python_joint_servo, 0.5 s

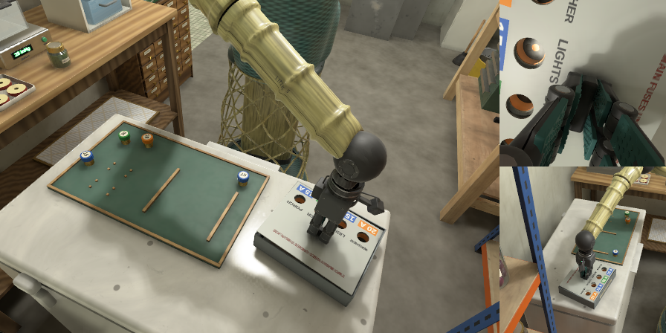R joints 112 -8 54 71 -55 -66 -5, 780 253 80, 1 -5 -100, 93 -36 3, 14. Torso joints 636. Base. Camera 1206 153 694, -67 -12 -73, -24 97 7
arm.servo_j([1.947, -0.144, 0.945, 1.235, -0.964, -1.157, -0.084])
arm.gripper.move(0.014)
torso.move(0.636)
base.move(0.000, 0.000, 0.000)

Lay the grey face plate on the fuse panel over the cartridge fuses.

arm.servo_j([1.917, -0.117, 0.963, 1.230, -0.941, -1.140, -0.117])
arm.gripper.move(0.000)
